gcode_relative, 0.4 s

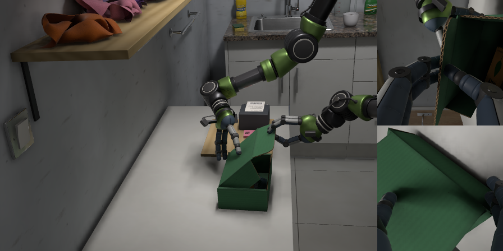R 528 -94 106, -3 54 -84, 29 -80 -52, 125, tips 0 -72 145, 12 71 147, -12 71 147. L 397 -38 200, 95 -30 -8, -7 2 -100, 0, tips 0 13 143, 12 -2 145, -12 -2 145. Base. Camera 719 1266 822, -4 -91 -40, -99 8 -8

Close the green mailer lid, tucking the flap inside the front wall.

T1 G91 G1 X0.9 Y0.0 Z0.9 A1.4 B0.1 C-0.3 S124.3
T2 G91 G1 X4.2 Y-0.9 Z-17.9 A-2.5 B-8.0 C0.4 S0.0
